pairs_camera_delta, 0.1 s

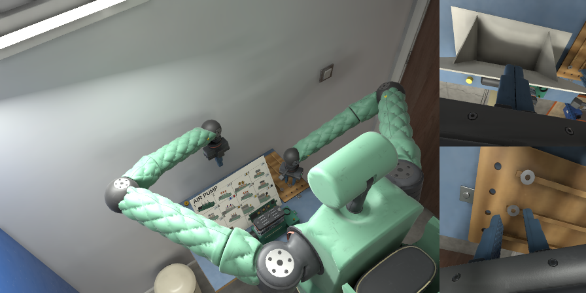R 368 183 1869, 10 64 76, -88 -30 37, 28. L 1 78 1661, 18 72 68, 84 -47 27, 0. Base. Camera 1636, -10 -64 -76

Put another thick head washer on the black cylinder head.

R: position x=+0 y=+1 z=+1 rotation rx=+0.1 ry=+0.0 rz=+0.1 | L: position x=+0 y=+0 z=+0 grip=+5 | base forward=+0 left=+0 turn_left=+0.0
